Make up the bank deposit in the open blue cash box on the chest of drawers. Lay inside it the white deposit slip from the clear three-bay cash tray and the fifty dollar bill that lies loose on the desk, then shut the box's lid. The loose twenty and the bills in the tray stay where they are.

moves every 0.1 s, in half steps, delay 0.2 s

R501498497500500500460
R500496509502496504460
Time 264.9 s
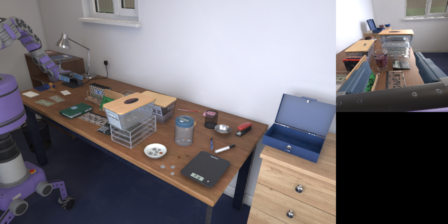C526 R345622616586507449450486415094e263565650

R500492529506490508460
R500490551509484514460
R498490570511478519463
R496490580513474523500
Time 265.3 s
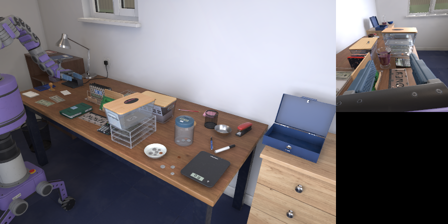C526 R345622620588512453455486412067e261563649

R493492588513472523500
R490494591511472523500
R488498590509472524500
R485500594509472523500
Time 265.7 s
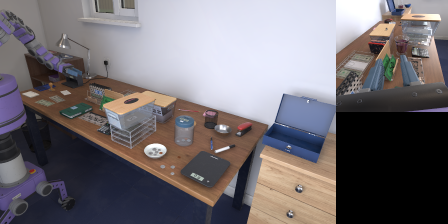C526 R344620639592529472475488404035e255553648

R480502598507470523500
R478506599505470524500
R474510599504470522500
R470514601503468521500
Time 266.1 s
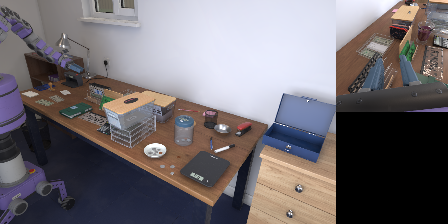C526 R340621660588546493497491400035e253544648

R466520605501468521500
R465522603501468520500
R461526600500466518500
R461526594500466518500
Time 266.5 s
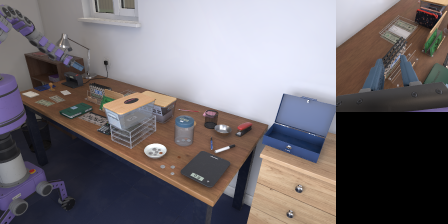C526 R334624680581558510517493402035e257539650

R459526590498466519500
R462528578497466517500
R460530570498464514500
R461532558497464512500
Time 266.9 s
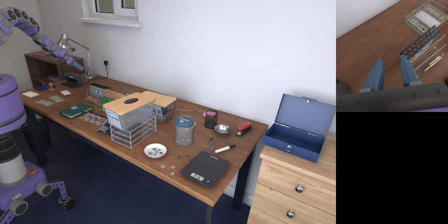C526 R326631702568568527541495409035e262539654

R462532547495464513500
R462532536494462512500
R465534523495464509500
R467534514495464509500
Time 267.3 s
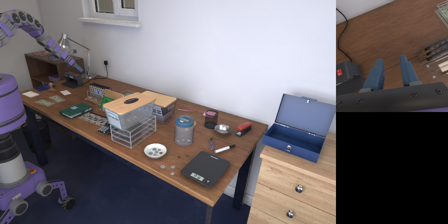C526 R317638716552576540564497423035e268542657

R469536506495464507500
R473530500496470506500
R481522493498478505500
R490512494499486503500
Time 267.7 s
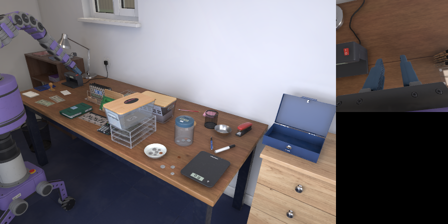C526 R309645721535580549582499443035e272546657

hold
R502500495
hold
hold
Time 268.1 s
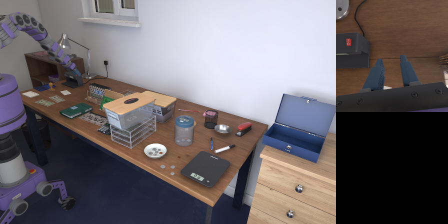C526 R306649720528581551588499452035e273548656

hold
hold
R501494493
hold
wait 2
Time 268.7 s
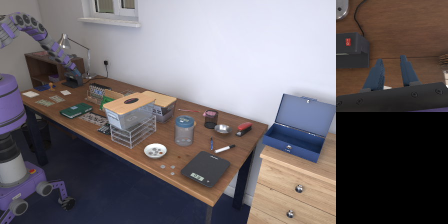C526 R306649720528581551588500452035e274548656

hold
B501495499
B501487498
B502477497
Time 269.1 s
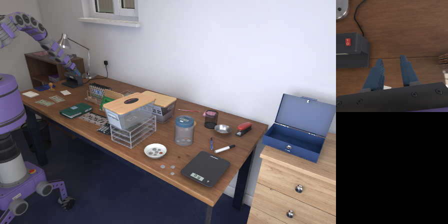C526 R306649720528581551588500452035e273548655

B503467496
B504458495
B505451494
B505445492
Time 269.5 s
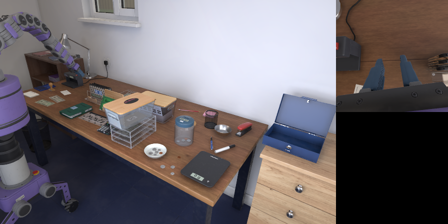C526 R315649716529581551587499451035e284547651

B505441492
B506436491
B507434491
B507433491
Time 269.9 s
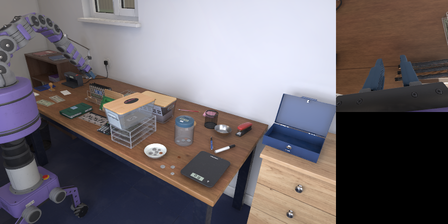C526 R342648704530581550586500449035e308547641

B506432491
B506433491
B506436491
R497498499 B506441491
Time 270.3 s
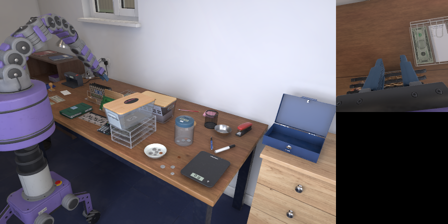C526 R374649690531581549585500447035e337548628

B505447492
B504454494
B504461495
B503469496
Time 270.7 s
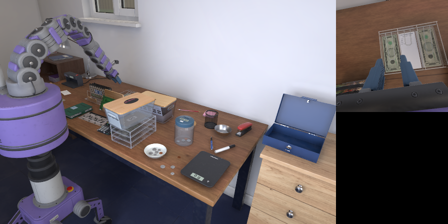C526 R404649675532581549583500445035e363548615

B502479497
B501488498
hold
hold
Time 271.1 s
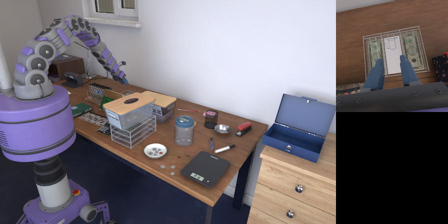C526 R417648668533581548583500444035e376548608

hold
hold
hold
hold
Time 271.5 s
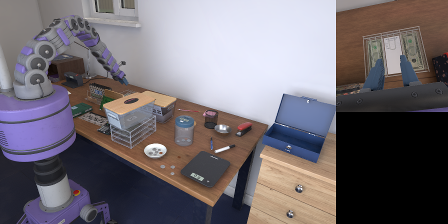C526 R416649669533581548583500444035e377548608

hold
hold
R504520503
R508546507
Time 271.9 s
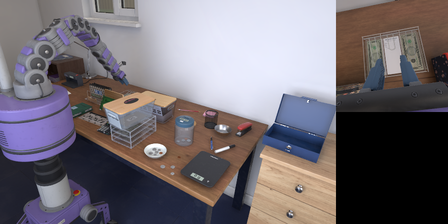C526 R417649668533581548583500444035e378548608

R511570515
R512584516502502499500
R509582514
R505572511
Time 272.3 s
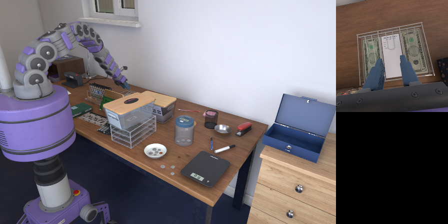C526 R418661671533582547582499443035e382557609

R505562502
R504554500
R502542495
R501526497
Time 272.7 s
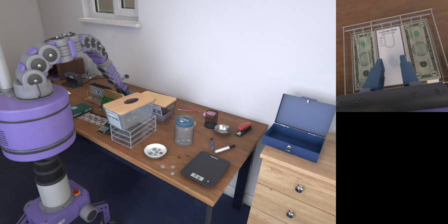C526 R419677673533581547582500443035e388574609

R501512497
R501504497
R503498496
hold
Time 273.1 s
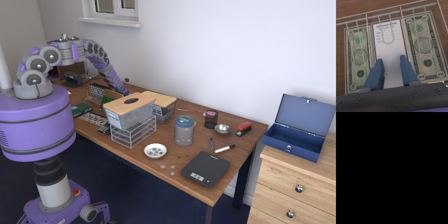C526 R419682673533581548582500443035e390582608

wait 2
R499498498
R497500499
R497504499
R499504498
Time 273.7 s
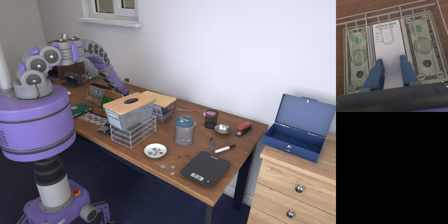C526 R419683673533581548582500443035e390583608

hold
hold
hold
hold
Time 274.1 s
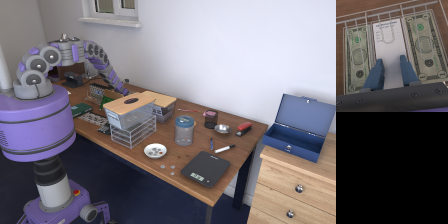C526 R419684674533581548582500443035e390584608

R501500497
hold
hold
hold
hold
hold
R501502497
hold
hold
hold
hold
hold
hold
hold
hold
R501504497
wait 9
R501506497
hold
hold
hold
hold
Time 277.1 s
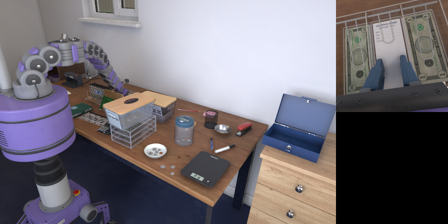C526 R419684674534581548582500443035e390584608

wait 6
R501508497
hold
hold
R501502497
R501498497
hold
hold
hold
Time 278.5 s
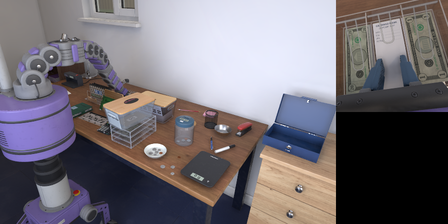C526 R419684674533581548582500443035e390584608

R498498496500500500497
hold
R501498497
hold
hold
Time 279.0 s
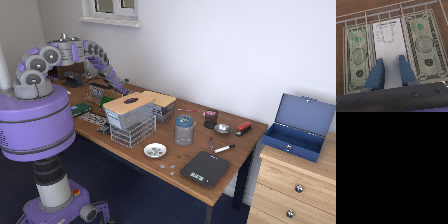C526 R419684674533581548582500443032e390584608

hold
hold
R501498497500500500496
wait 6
R501500497500500500496
hold
hold
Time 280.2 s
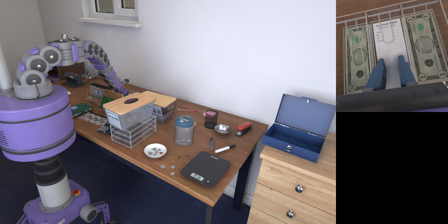C526 R419684674533581548582500443028e390584608

hold
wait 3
R501500497500500500496
hold
hold
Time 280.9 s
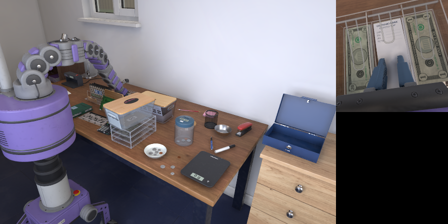C526 R419684674533581548582500443025e390584608

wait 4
R503502496500500500490
R503502496500500500490
R502502495500502500492
R500502496500502500494
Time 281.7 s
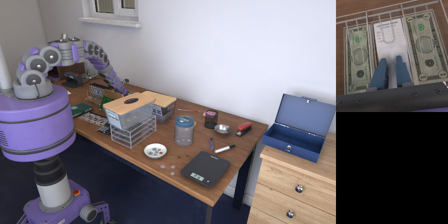C526 R419684674533581549582500443015e390584608

R501502497500500500495
hold
hold
hold
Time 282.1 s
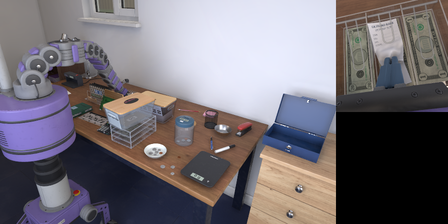C526 R419684674534581549582500443002e390584607

hold
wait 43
R499486494
R497470493
R492456488
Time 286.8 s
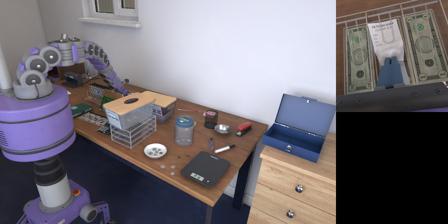C526 R419684674533581549582500443002e390584607

R489452481
R490444478500502500500
R492434479502506499500
R501424484502514499500
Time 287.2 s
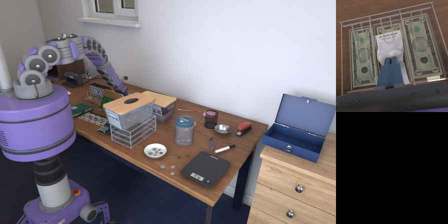C526 R418678672534581548582500443002e387576606

R516414492504522498500
R529404500506528495500
R537402498506532495500
R548400495506534495500
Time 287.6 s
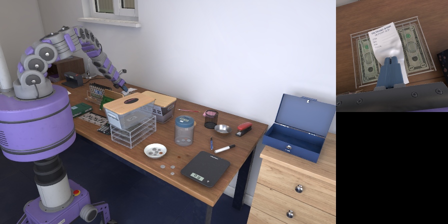C526 R419660668540579547576500435002e379561606

R561414484504536494500
R577424476503536492500
R586434470504534494500
R591446463504534494500
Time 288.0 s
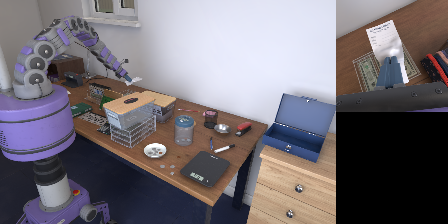C526 R430641667553575539558500419002e376546609

R595454462502532495500
R594458460501532493500
R595458457502532495500
R594456451502532495500
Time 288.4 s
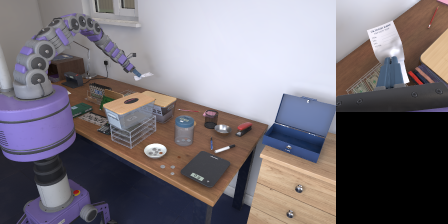C526 R446630661563572527539500408002e385540608

R589454449502532495500
R583450447502534495500
R574452447501532497500
R556460455499526498500
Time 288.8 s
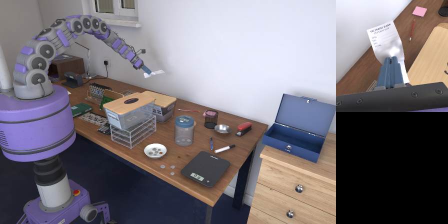C526 R469621651571570510514500401002e396538606

R537470467499518498500
R517484481501510497500
hold
R501496497
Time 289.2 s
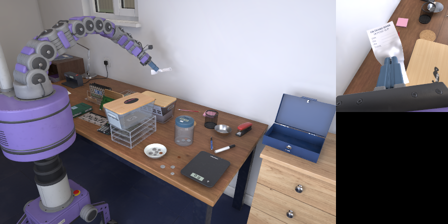C526 R481613642572569496495500400002e402537604

hold
hold
B500497500
B499492500
